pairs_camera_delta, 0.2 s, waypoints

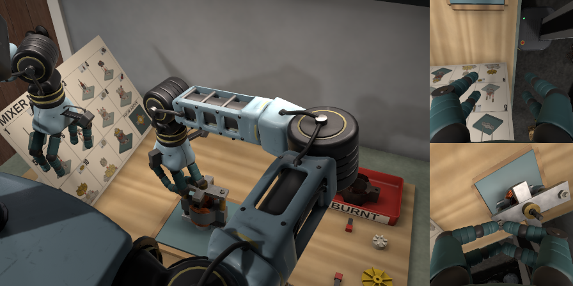R -80 93 887, 2 77 64, 65 48 -59, 5, tips 19 -11 109, 19 10 109, -19 7 109, -19 -7 109. L -306 23 867, 2 77 64, -39 59 -70, 74, tips 18 45 131, 19 -45 131, -19 -45 131, -19 45 131. Base. Camera 780, -1 -77 -64

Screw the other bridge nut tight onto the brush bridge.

R: position x=+0 y=+0 z=+0 rotation rx=+0.0 ry=+0.0 rz=+0.1 grip=-5 thumb thumb_x=+0 thumb_y=+4 thumb_z=-2 index index_x=+0 index_y=-4 index_z=-2 middle middle_x=+0 middle_y=-3 middle_z=-2 ring ring_x=+0 ring_y=+3 ring_z=-2 | L: position x=+0 y=+0 z=+0 grip=+1 thumb thumb_x=+0 thumb_y=+0 thumb_z=+0 index index_x=+0 index_y=+0 index_z=+0 middle middle_x=+0 middle_y=+0 middle_z=+0 | base forward=+0 left=+0 turn_left=+0.0
